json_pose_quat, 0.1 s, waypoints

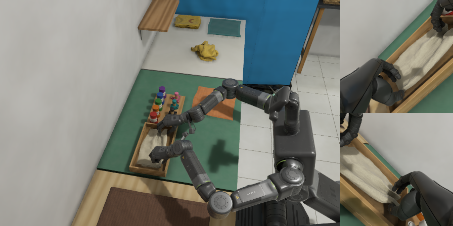R 703 -76 49, 42 0 -91, 89 21 41, 32, tips 15 23 124, 24 70 126, 7 71 126, -10 40 66, -22 39 59. L 683 127 54, 13 0 -99, -98 18 -12, 26, tips 15 -26 124, 23 -67 125, 6 -68 126, -10 -40 66, -22 -39 59. Base. Camera 431 1017 1327, 15 -69 -71, -98 -20 -1
{"right": {"position": [0.703, -0.076, 0.049], "rotation": [0.166, 0.615, 0.759, 0.137], "gripper": 0.032, "thumb": [0.015, 0.023, 0.124], "index": [0.024, 0.070, 0.126], "middle": [0.007, 0.071, 0.126], "ring": [-0.010, 0.040, 0.066], "little": [-0.022, 0.039, 0.059]}, "left": {"position": [0.683, 0.127, 0.054], "rotation": [0.048, -0.640, 0.766, -0.041], "gripper": 0.026, "thumb": [0.015, -0.026, 0.124], "index": [0.023, -0.067, 0.125], "middle": [0.006, -0.068, 0.126], "ring": [-0.010, -0.040, 0.066], "little": [-0.022, -0.039, 0.059]}, "base": [0.000, 0.000, 0.000]}

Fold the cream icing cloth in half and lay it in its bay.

{"right": {"position": [0.678, -0.076, 0.074], "rotation": [0.164, 0.616, 0.759, 0.134], "index": [0.023, 0.070, 0.126], "middle": [0.006, 0.071, 0.126], "little": [-0.021, 0.039, 0.058]}, "left": {"position": [0.673, 0.129, 0.084], "rotation": [0.051, -0.639, 0.766, -0.040], "gripper": 0.027, "thumb": [0.015, -0.026, 0.125], "ring": [-0.010, -0.039, 0.065], "little": [-0.021, -0.039, 0.058]}}
